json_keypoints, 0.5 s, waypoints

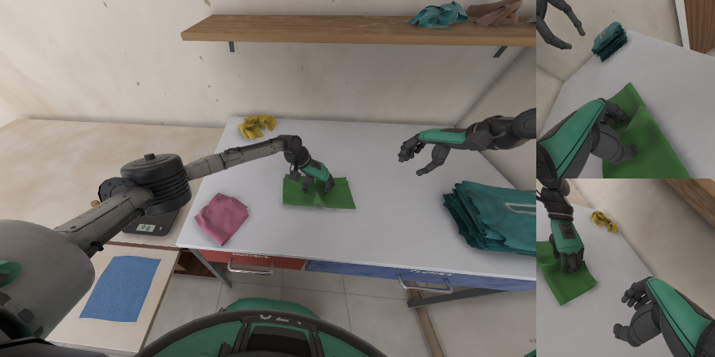R 500 -354 996, 1 0 -100, 90 43 1, 40, tips 15 20 124, 21 74 125, 4 74 125, -13 75 122, -27 77 109. L 502 -112 837, -1 -1 -100, -3 100 -1, 50, tips 14 -21 126, 21 -83 127, 4 -89 125, -12 -93 122, -27 -91 108. Base. Head 6 46. Camera 109 8 1353, 64 7 -76, 10 -99 -1
{"right": {"points": [498.6, -354.8, 1115.8, 472.9, -367.1, 995.4, 526.8, -341.4, 996.1], "thumb": [14.9, 19.5, 124.4], "index": [21.1, 74.3, 125.2], "middle": [3.7, 74.3, 125.3], "ring": [-12.6, 74.6, 121.5], "little": [-27.4, 76.9, 109.4]}, "left": {"points": [503.1, -110.8, 956.9, 501.3, -77.3, 836.4, 503.3, -147.4, 837.3], "thumb": [14.3, -20.7, 126.0], "index": [20.8, -82.6, 126.9], "middle": [4.3, -89.2, 125.3], "ring": [-12.4, -92.6, 121.9], "little": [-26.8, -91.3, 108.4]}, "base": [0.0, 0.0, 0.000], "head": [0.101, 0.799]}

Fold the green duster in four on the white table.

{"right": {"points": [499.4, -355.3, 1115.3, 473.6, -367.5, 995.0, 527.7, -341.8, 995.7], "thumb": [15.0, 19.4, 124.4], "index": [21.0, 74.3, 125.2], "little": [-27.4, 77.0, 109.4]}, "left": {"points": [503.1, -110.1, 952.4, 501.0, -75.9, 831.7, 503.1, -149.3, 833.2], "thumb": [15.1, -10.5, 124.7], "index": [20.7, -85.4, 125.8], "middle": [4.3, -86.5, 125.4], "ring": [-12.3, -89.0, 121.4], "little": [-27.9, -90.1, 108.8]}, "base": [-0.1, 0.2, 0.000]}
